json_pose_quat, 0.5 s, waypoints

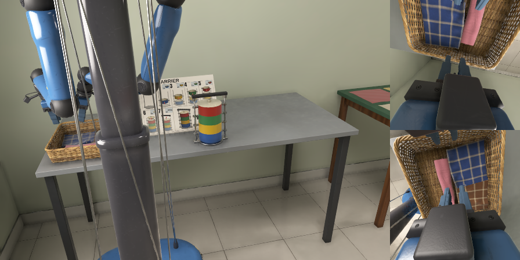R 374 222 167, 16 28 -95, 99 -2 16, 22. L 378 339 167, 16 -6 -99, -99 2 -16, 22. Base. Camera -1097 -84 715, 90 -15 -42, -18 -98 -4
{"right": {"position": [0.374, 0.222, 0.167], "rotation": [0.045, -0.698, -0.697, -0.157], "gripper": 0.022}, "left": {"position": [0.378, 0.339, 0.167], "rotation": [0.038, -0.695, 0.714, -0.077], "gripper": 0.022}, "base": [0.000, 0.000, 0.000]}

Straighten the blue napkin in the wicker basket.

{"right": {"position": [0.360, 0.175, 0.184], "rotation": [0.045, -0.698, -0.697, -0.159], "gripper": 0.048}, "left": {"position": [0.364, 0.347, 0.179], "rotation": [0.039, -0.695, 0.714, -0.078], "gripper": 0.049}}
